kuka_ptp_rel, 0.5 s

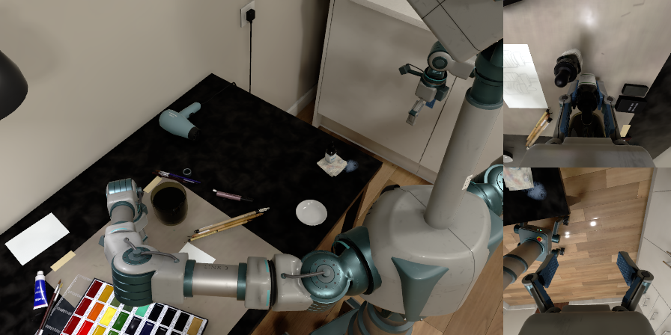R joints 113 77 -100 113 97 -95 18, 419 -398 203, -1 1 -100, 30 -95 -1, 96. L joints 107 66 -124 82 -82 68 -49, 502 498 45, 0 1 -100, 89 46 0, 28. Torso joints 286. Camera -254 540 1197, 56 -30 -77, -47 -88 0

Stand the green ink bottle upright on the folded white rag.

R: PTP_REL {A1 -0.04, A2 -0.06, A3 -0.03, A4 -0.06, A5 -0.01, A6 0.04, A7 -0.01}
L: PTP_REL {A1 8.61, A2 2.42, A3 3.29, A4 5.43, A5 -0.39, A6 10.76, A7 0.98}
L: GRIP(14.9)
